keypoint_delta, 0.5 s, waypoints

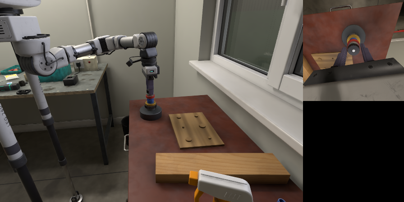R -17 313 773, 1 100 0, -23 0 97, 43. Base. Camera 450, -1 43 90, 100 3 0

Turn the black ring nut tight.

R501500500544500545452500455
